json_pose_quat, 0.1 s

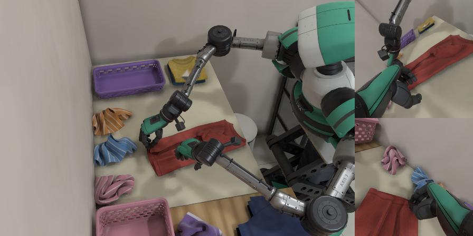R 672 -78 798, 6 2 -100, 100 -2 6, 0, tips 16 45 121, 22 57 125, 4 55 124, -12 51 122, -28 53 109. L 548 73 854, 3 -9 -100, -26 96 -9, 35, tips 15 -22 124, 21 -72 125, 4 -72 125, -12 -72 122, -28 -74 109. Base. Camera 746 785 1772, -14 -71 -69, -98 20 0
{"right": {"position": [0.672, -0.078, 0.798], "rotation": [0.013, 0.714, 0.699, 0.030], "gripper": 0.000, "thumb": [0.016, 0.045, 0.121], "index": [0.022, 0.057, 0.125], "middle": [0.004, 0.055, 0.124], "ring": [-0.012, 0.051, 0.122], "little": [-0.028, 0.053, 0.109]}, "left": {"position": [0.548, 0.073, 0.854], "rotation": [0.008, -0.129, 0.991, -0.045], "gripper": 0.035, "thumb": [0.015, -0.022, 0.124], "index": [0.021, -0.072, 0.125], "middle": [0.004, -0.072, 0.125], "ring": [-0.012, -0.072, 0.122], "little": [-0.028, -0.074, 0.109]}, "base": [0.000, 0.000, 0.000]}

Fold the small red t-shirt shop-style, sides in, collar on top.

{"right": {"position": [0.672, -0.081, 0.800], "rotation": [0.022, 0.663, 0.746, 0.052], "thumb": [0.018, 0.059, 0.116], "index": [0.021, 0.045, 0.120], "middle": [0.004, 0.051, 0.122], "ring": [-0.012, 0.052, 0.122]}, "left": {"position": [0.549, 0.073, 0.854], "ring": [-0.012, -0.072, 0.121]}}
